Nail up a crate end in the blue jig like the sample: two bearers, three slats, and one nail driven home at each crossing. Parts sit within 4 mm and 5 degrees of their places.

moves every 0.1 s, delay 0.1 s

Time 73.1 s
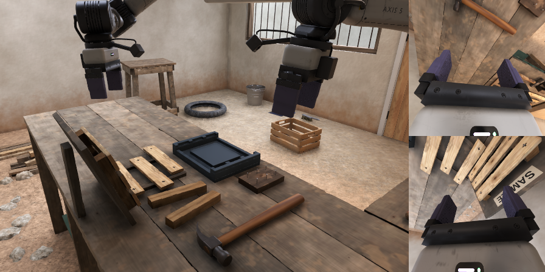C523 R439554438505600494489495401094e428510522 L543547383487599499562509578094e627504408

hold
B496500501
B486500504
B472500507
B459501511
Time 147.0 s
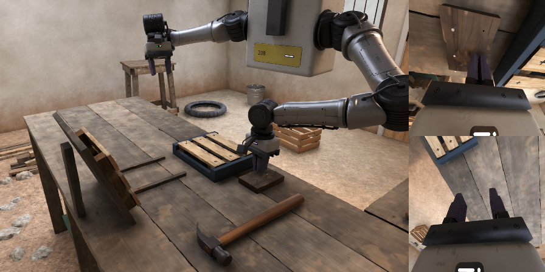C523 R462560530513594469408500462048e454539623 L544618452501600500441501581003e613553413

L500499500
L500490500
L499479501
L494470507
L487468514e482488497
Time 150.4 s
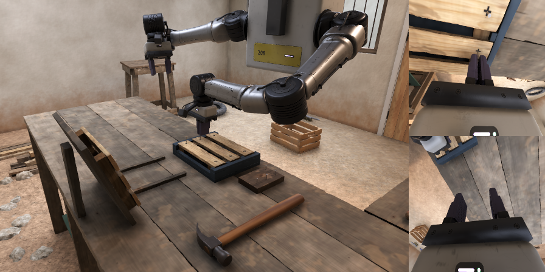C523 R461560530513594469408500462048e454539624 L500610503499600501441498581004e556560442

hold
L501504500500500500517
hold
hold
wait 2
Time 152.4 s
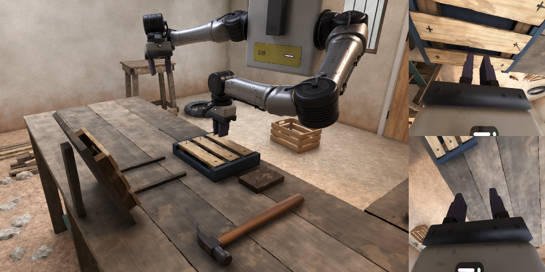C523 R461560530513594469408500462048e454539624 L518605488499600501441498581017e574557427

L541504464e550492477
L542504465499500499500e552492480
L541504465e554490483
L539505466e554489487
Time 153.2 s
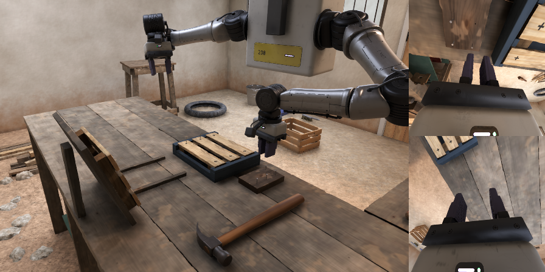C523 R462560530513594469408500462048e454539624 L552612458500600500441499581017e618551412

L501521498
L500513500
hold
L500500500
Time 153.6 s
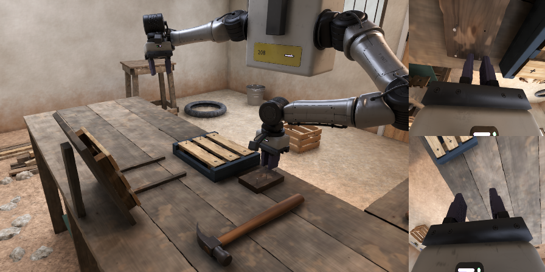C523 R461560530513594469408500462048e454539624 L553619457500600500441499581017e619553413

hold
hold
L498499500500500499500
L497499500500500499484
hold
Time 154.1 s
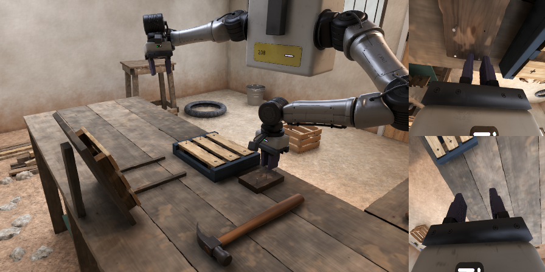C523 R461560530513594469408500462048e454539624 L552618457500600500441500581017e618553413

hold
hold
hold
hold
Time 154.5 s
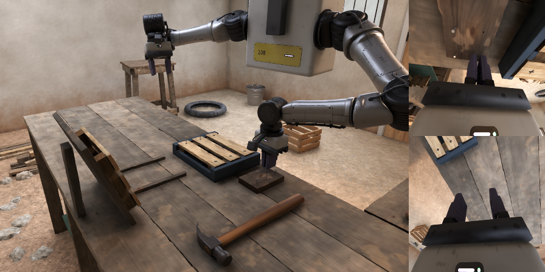C523 R462560530513594469408500462048e454539624 L552618457500600500441500581003e618553413

hold
hold
L500498500
L500490500
L499479501
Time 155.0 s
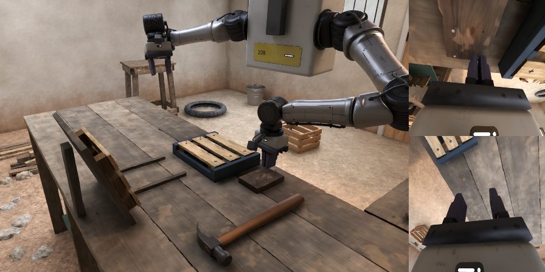C523 R461560530513594469408500462048e454539624 L552617457500600500441500581003e618553413

L495470507
L489468515
L479480528e462500502
L472494539e449509508
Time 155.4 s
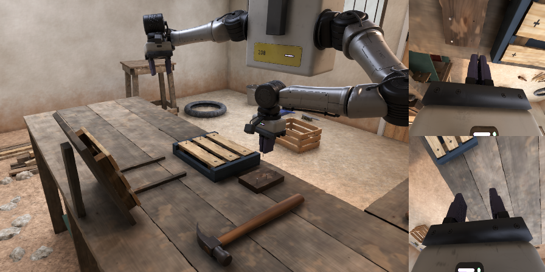C523 R462560530513594469408500462048e454539624 L549606462500600500441500581003e614550412

L468500544
L468501544
L469501542
L469501542
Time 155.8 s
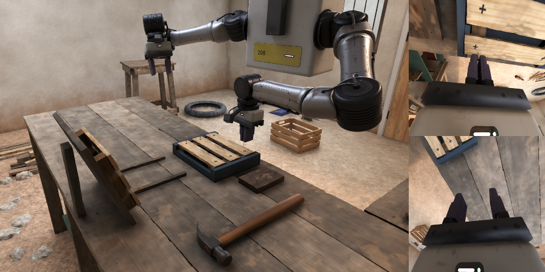C523 R461560530513594469408500462048e454539623 L534605483501600500441500581003e586557420

L469501543
L469501543
L470501542e456505532
L472501539
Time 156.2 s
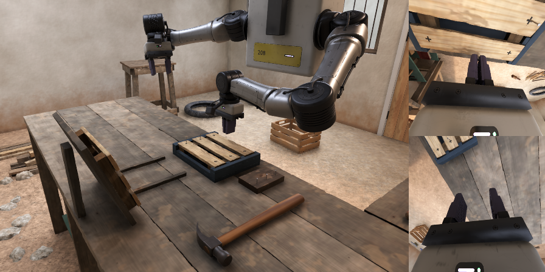C523 R462560530513594469408500462048e454539623 L520606502501600500441500581003e566561434

L477502531
L484502522
L493502511
hold
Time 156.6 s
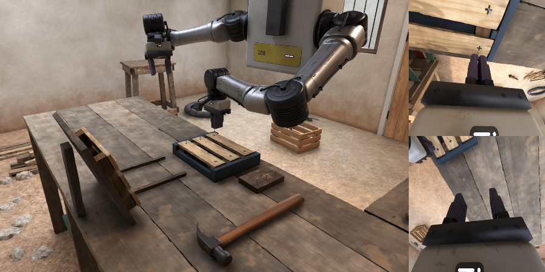C523 R461560530513594469408500462048e454539623 L513606512501600500441500581003e557562442

hold
hold
L500501500
L500504500500500501500
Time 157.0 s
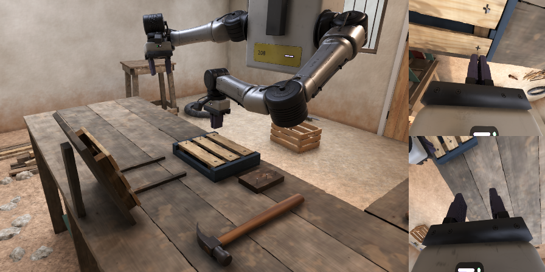C523 R461560530513594469408500462048e454539623 L513607512500600500441500581003e557563443

L500508499
L501511499
L500508500
hold
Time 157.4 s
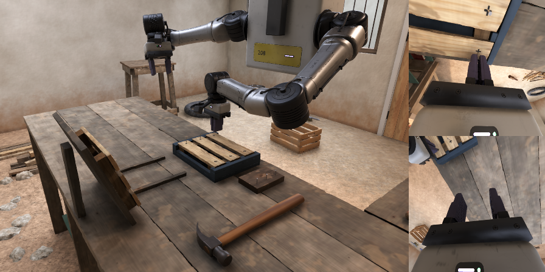C523 R462560530513594469408500462048e454539624 L513610512499600500441500581003e558564443

L500504500
hold
L500503500
L500498500
L500493501
L500498500
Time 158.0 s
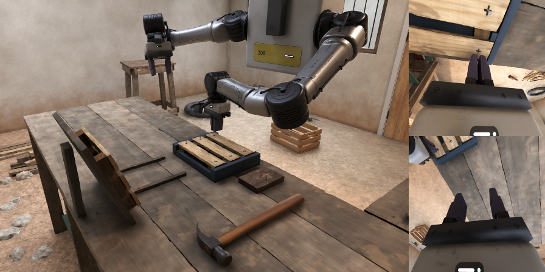C523 R461560530513594469408500462048e454539624 L513609512499600500441499581003e558564443

L500507500
L500509500
hold
hold
L500497500
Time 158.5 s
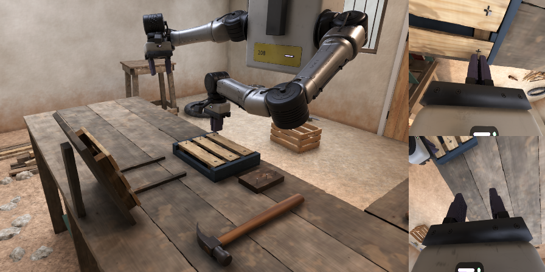C523 R461560530513594469408500462048e454539624 L513610512499600500441500581003e558564443

L500493500
L500499500
L500508500
L500508500
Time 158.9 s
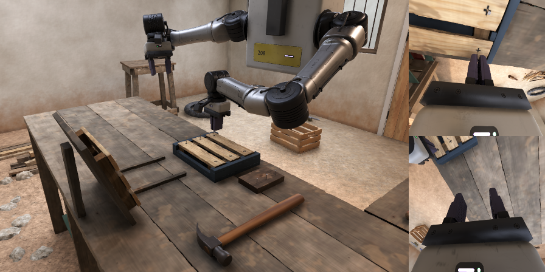C523 R461560530513594469408500462048e454539624 L513609512500600500441499581003e557564443

hold
L500504500
hold
L500504500500500500517
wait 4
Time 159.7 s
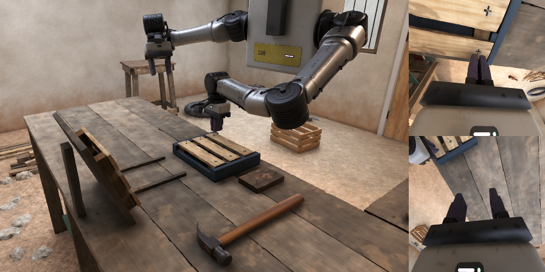C523 R461560530513594469408500462048e454539623 L513611512499600500441500581011e558565443

hold
L500499500
hold
hold
L500490500
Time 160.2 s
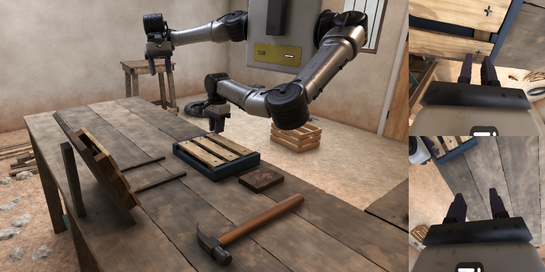C523 R461560530513594469408500462048e454539623 L513611512499600500441499581020e558564443

L501481498500500500496
L505483487
L510491474
L515497462
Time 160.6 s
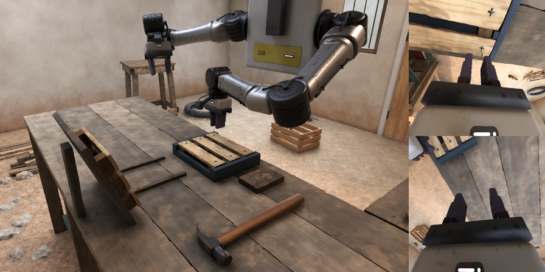C523 R461560531513594469408500462048e454539624 L515604507499600500441499581017e561561438

L519501454
L520503450
L520504450
L520504451
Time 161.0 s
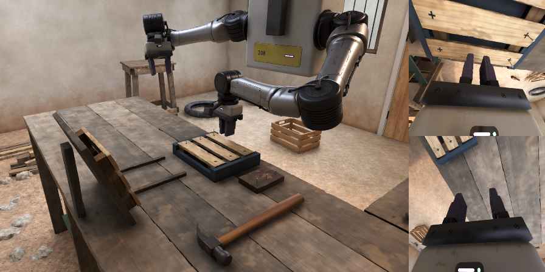C523 R461560530513594469408500462048e454539624 L523605485499600500441499581016e578558424

L520503450e544486476
L520503450e543484479
L520503450
L520503451
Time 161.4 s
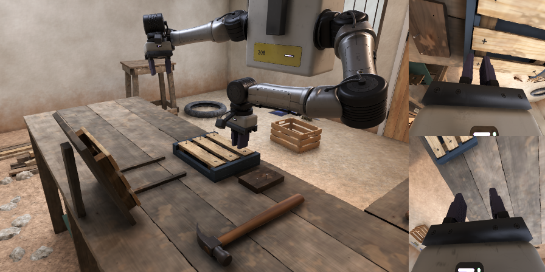C523 R461560530513594469408500462048e454539624 L531606466499600500441499581016e593553416

L520503451
L519504452
L518506456
L513514468
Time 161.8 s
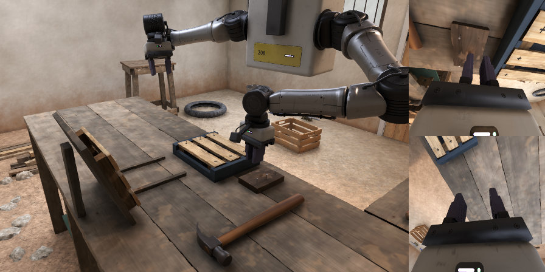C523 R462560530513594469408500462048e454539624 L539608445499600500441499581016e611548411

L508521481
L503524492
L500521498
L499513500
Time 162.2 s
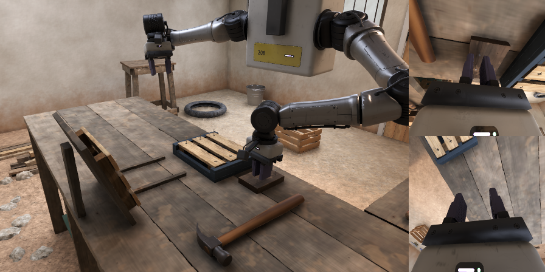C523 R461560530513594469408500462048e454539624 L542618437500600501441499581016e617550412

L500504500
hold
hold
L499500501500500499500
L498499502500500499484
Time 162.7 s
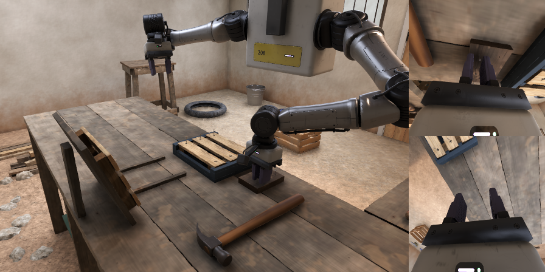C523 R462560530513594469408500462048e454539624 L542619437500600500441500581016e617551412

Le496497499
hold
hold
L500500500
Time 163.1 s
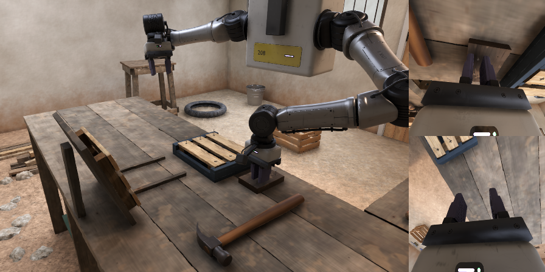C523 R462560530513594469408500462048e454539624 L542618438500600500441500581013e616550412

hold
L500499500
L500491500
L499481500
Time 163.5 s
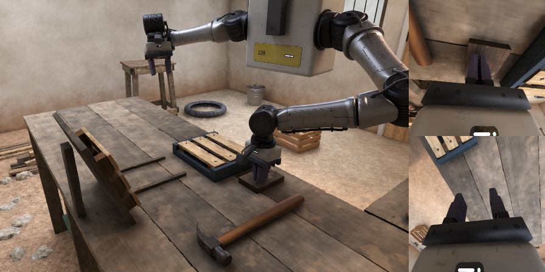C523 R461560530513594469408500462048e454539624 L542618438500600500441500581003e616550412

L497472502
L492469506
L479478515
L467492524
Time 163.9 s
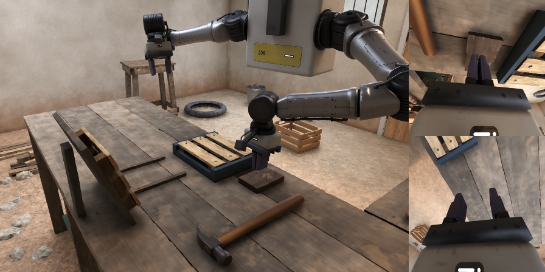C523 R462560530513594469408500462048e454539624 L540607439500600500441500581003e615546411

L461499529
L461501529e454506510
L464502526e457504511
L467502524
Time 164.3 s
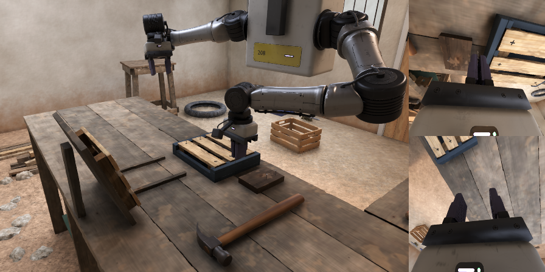C523 R461560530513594469408500462048e454539623 L523606452501600500441500581003e592549415

L474502520
L482502514
L491502506
hold
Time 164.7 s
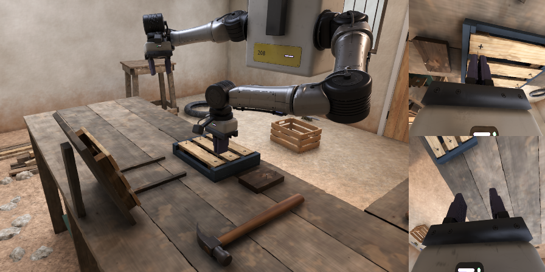C523 R461560530513594469408500462048e454539623 L513606460501600500441500581003e583551419

hold
hold
L500502500501500501500
L500505500502500502500
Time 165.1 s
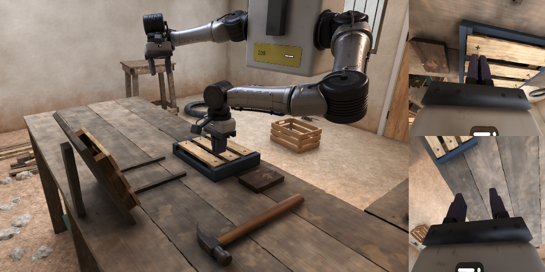C523 R461560530513594469408500462048e454539623 L513607460500600500441500581003e583551419

L501509500
L501511499
L500508499
hold
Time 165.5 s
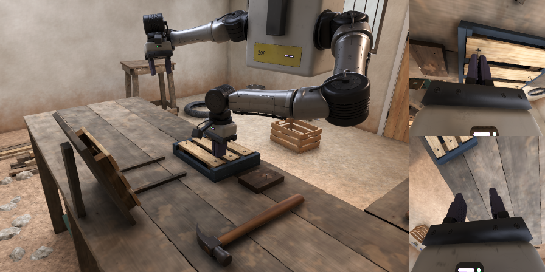C523 R462560530513594469408500462048e454539623 L513610460498600502441497581003e584553419

hold
L500504500500500500517
hold
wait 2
L500501500
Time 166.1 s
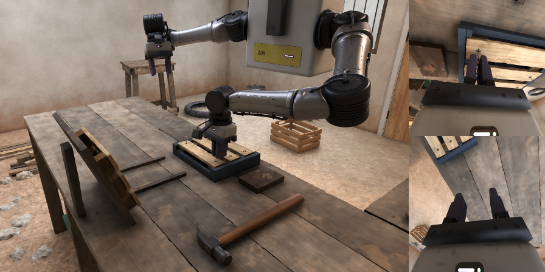C523 R461560530513594469408500462048e454539623 L513610459498600502441497581011e584553419

hold
hold
hold
L500490500
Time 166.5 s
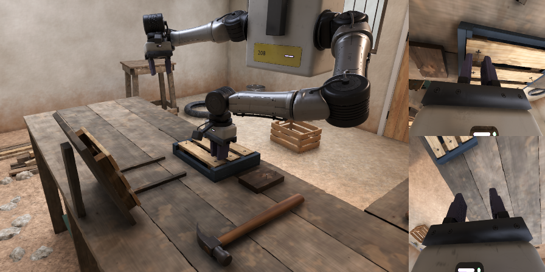C523 R461560530513594469408500462048e454539623 L513611459498600502441497581020e584553419

L502482499500500500496
L510483495
L521491491
L534498486499500499500
